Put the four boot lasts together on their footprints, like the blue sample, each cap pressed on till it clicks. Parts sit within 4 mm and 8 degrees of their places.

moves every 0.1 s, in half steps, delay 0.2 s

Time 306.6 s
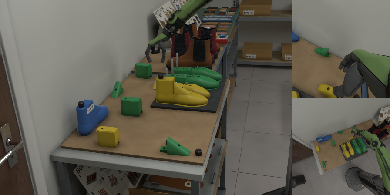C524 R500646695494598484406500535050t515514624i524579625m506580625r490541566e578558666

R500498498
R500498498500500500500
hold
hold
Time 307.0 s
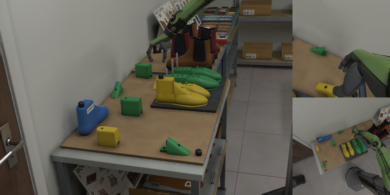C524 R501646696494599484407500538050t515514624i524579625m506580625r490541566e578557666

hold
R500508500
R500522498e500522500
R500536500e500536500
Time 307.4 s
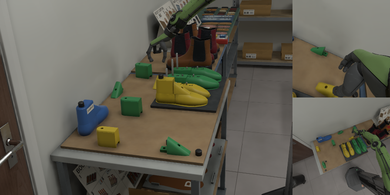C524 R501647696494598484407500537050t515514624i524579625m506580625r490541566e578558666

R500548500e502548500
R500558500e504558497
R500558500e504558497
R498552500e502554498
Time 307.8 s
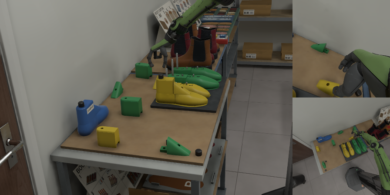C524 R501657696493598484407500537050t515514624i524579625m506580625r490541566e578568666

R498548502e500548500
R498546502e500546500
R498548502e500546500
R498546500e500546500
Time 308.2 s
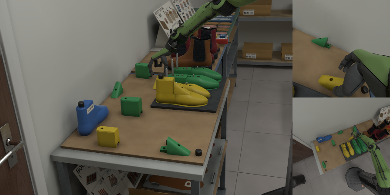C524 R501667696493598484407499537050t515514624i524579625m506580625r490541566e579579666

R498540500e498538500
R498526500e496526503
hold
hold
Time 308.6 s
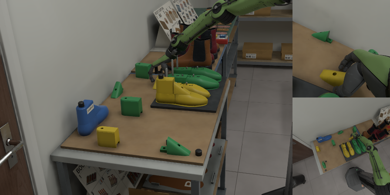C524 R501675696494598484407500537051t515513624i524579625m506580625r490541566e578586666

hold
hold
Rt500502500i500499500m500499500
Rt500506500i500495500m500495500
hold
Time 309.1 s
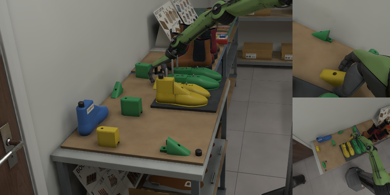C524 R501675696494598484407501537050t515514624i524579625m506579625r490541566e578586666

Ri500495500m500495500
Ri500495500m500495500
Rt500505500i500495500m500495500
Rt500506500i500495500m500495500
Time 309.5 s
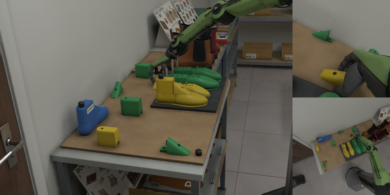C524 R501675696494598484407501537043t515515625i524573625m506573625r490541566e578586666

Ri500495500m500495500
Rt500507500i500495500m500495500
Rt500508500i500494500m500494500
Ri500494500m500494500
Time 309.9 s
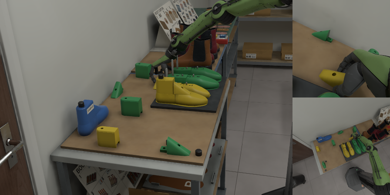C524 R501675696494598484407501537036t515516625i524567626m506567626r490541566e578586666

Rt500509499i500494500m500494500
Rt500507499i500499499m500499499
Rt501526494i498491497m500492496r500500499
Rt504543485i497483493m499484491r500500497
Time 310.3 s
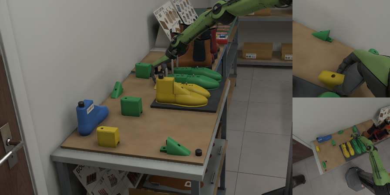C524 R501675696494598484407501537031t515516625i524562626m506562626r490541566e578586666

Rt506551478i496477490m499478488
Rr500500497
Rt505548479r500500497
Ri502475489
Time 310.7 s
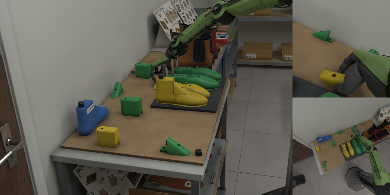C524 R501675696494598484407500537027t516520625i518562625m501561625r490541563e578587666

Rt503548478r500500497
hold
Rt501549478i495477490m505481490r500501497
R502500498
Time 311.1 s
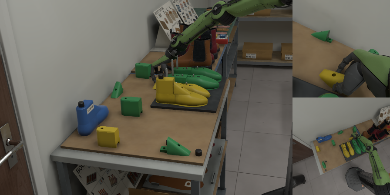C524 R501675696493598484407500537026t517519625i527561625m500560624r490541559e578587666

R502490500e502484500
R502472500t502549478m506480489r499501499e500470502
R502454500e498454502
R502440500m505478488r500501499e496442503
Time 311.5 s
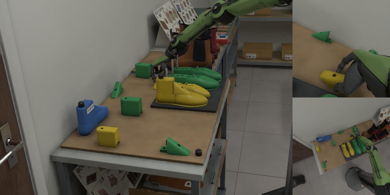C524 R501673696494598483407500537025t515520625i526560625m500561625r490542557e578584666

R504440499e496442503
R502446498e498448500
R502454498t508546479e500454500
R502454500e500454500
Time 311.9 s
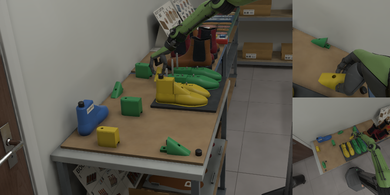C524 R501661696495598483407501537025t508522624i527558624m507565626r490543556e578572666

R504450499t513546480m497474486e500452500
R504454499e500456500
R504464497t515546480i493480490e504466499
R502482500
